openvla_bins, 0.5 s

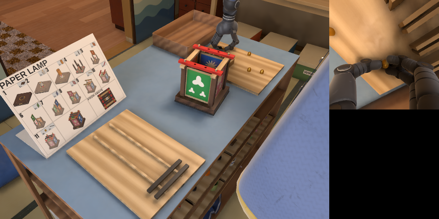R 317 -319 1503, 0 73 68, -98 14 -15, 8, tips 0 -17 158, 15 14 159, -15 13 160. Base. Camera 797, 0 -74 -68

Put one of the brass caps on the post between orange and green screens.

128 128 128 128 128 128 7 128 129 127 128 128 128 128 127 127 128 128 128
